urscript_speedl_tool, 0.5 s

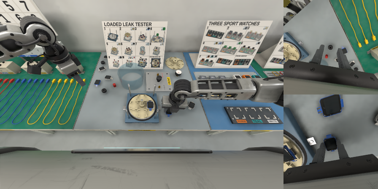R 156 507 211, 0 100 0, 100 0 -7, 33. L -290 340 290, 0 100 0, -70 0 71, 39. Base. Head 0 58. Camera 527, 0 85 53, 100 0 0

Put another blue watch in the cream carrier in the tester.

speedl(in_tool([0.012, -0.035, -0.126, 0.00, 0.00, -0.34]), a=5) # right
rq_move(254) # right
speedl(in_tool([0.000, 0.000, 0.000, 0.00, 0.00, 0.00]), a=5) # left
rq_move(165) # left
set_base([0.000, 0.000, 0.000])
set_head([0.00, 0.00])
